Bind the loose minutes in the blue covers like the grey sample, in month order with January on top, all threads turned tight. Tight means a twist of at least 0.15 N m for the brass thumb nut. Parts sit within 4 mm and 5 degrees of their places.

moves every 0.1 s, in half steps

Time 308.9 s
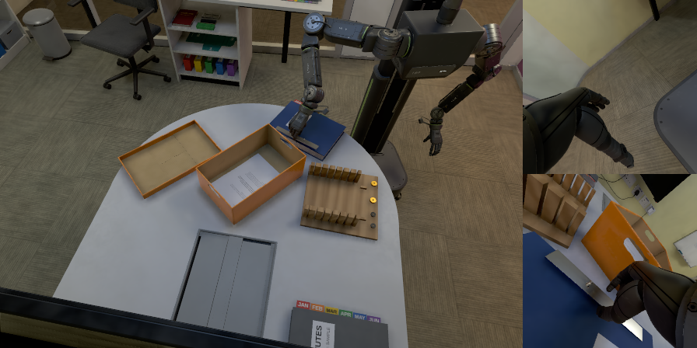C555 R546774496493600502441498419017t512519604i513560606m506536561r491535553l481533548e562693579 L744852544500600500491500600081t513510603i518411604m503410605r489410602l476412586e780745580

R541440455494484489500m500500501l501500501
R564450426495480486500r500500501l501500501
R578462405497480490500r500500501
R584474390498482494500l500500501
R585482384500486497500
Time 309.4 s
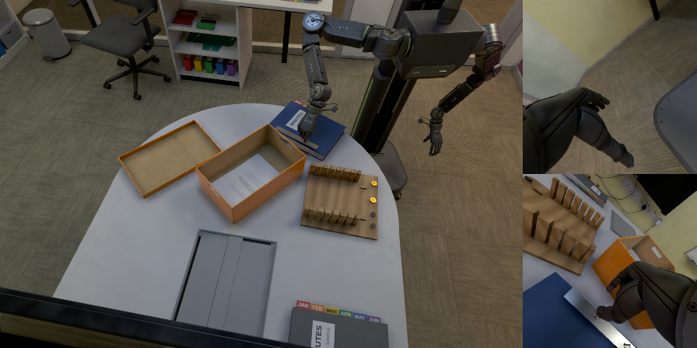C555 R557765482499600499450499413017t512519604i513560606m506536562r491534555l482533549e558689570 L744852544500600500491500600081t513510603i518411604m503410605r489410602l476412586e780745580

R585486381502488499500r500499501e466520374
R586488378500490500500e473520364
R584490377500492500500
R583494378500494500500
R580496378500496500500
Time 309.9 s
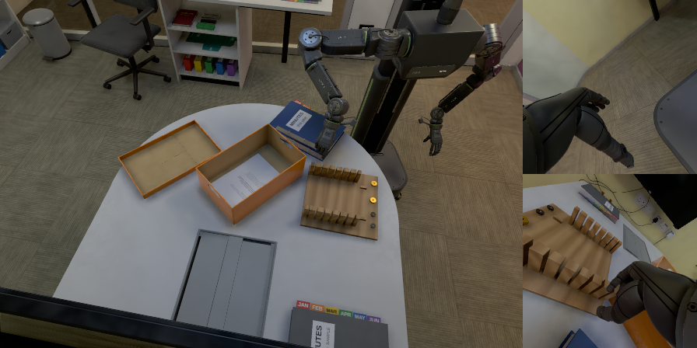C555 R573763459500600500456500410017t512519604i513560606m506536562r491533556l482533549e553692544 L744852544500600500491500600081t513510603i518411604m503410605r489410602l476412586e780745580

R581496376500496500500
R581498376
R583500378
R580502378
R580502378e559494361
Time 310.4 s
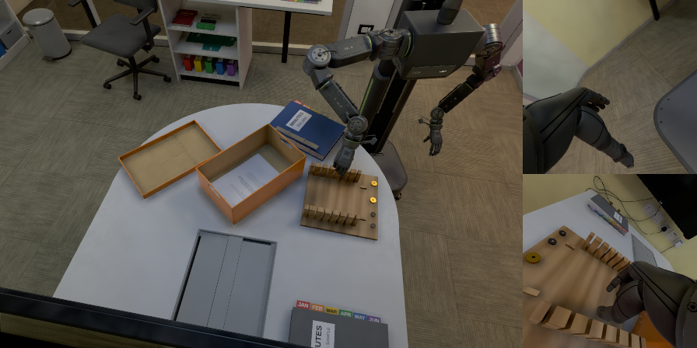C555 R589763435500600501458501409017t512519604i513560606m506536562r491533556l482533549e558691514 L744852544500600500491500600081t513510603i518411604m503410605r489410602l476412586e780745580

R580506378
R579506376
R576508376498502501500
R574512377497504500500
R570518378497506500500
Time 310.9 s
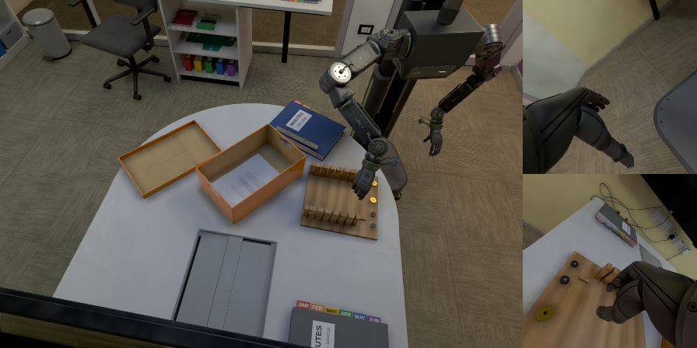C555 R603765411500600501457501410017t512519604i513560606m506536562r491533556l482533549e574692490 L744852544500600500491500600081t513510603i518411604m503410605r489410602l476412586e780745580

R567524380497510500500e618524401
R555528394498512501500
R540532414497514500500
R523528444498512501500
R508518471
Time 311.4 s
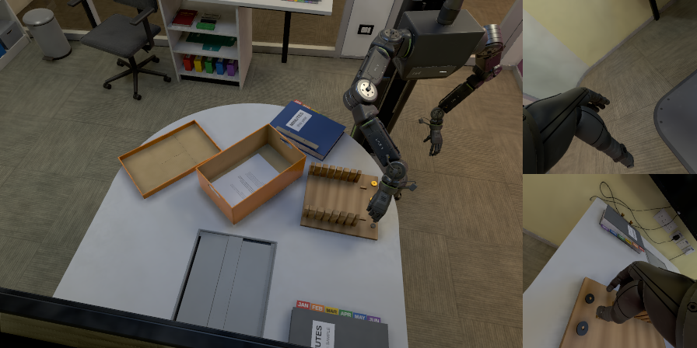C555 R614771391500600501451501413017t512519604i513560606m506536562r491533556l482533549e594697475 L744852544500600500491500600081t513510603i518411604m503410605r489410602l476412586e780745580

hold
R498502497497502500500
hold
hold
R498502501498500501500
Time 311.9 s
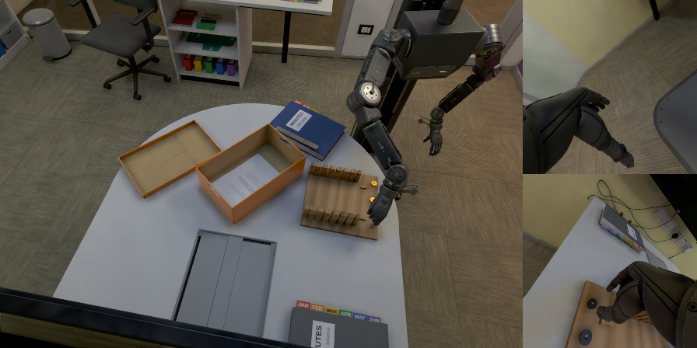C555 R614772389500600500449500414017t512519604i513560606m506536562r491533556l482533549e597699474 L744852544500600500491500600081t513510603i518411604m503410605r489410602l476412586e780745580

R500524500495500504500
R502548499492500506500
R502564499
R502562499
R501544502497500502500
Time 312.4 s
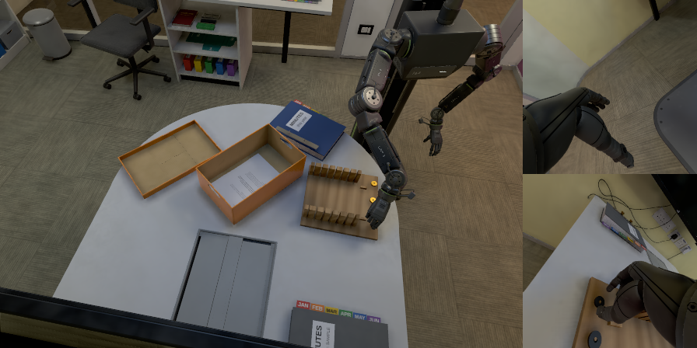C555 R614780389498600497449496414017t512519604i513560606m506536562r491533556l482533549e600704473 L744852544500600500491500600081t513510603i518411604m503410605r489410602l476412586e780745580

R500524503
R500508503
hold
hold
hold
hold
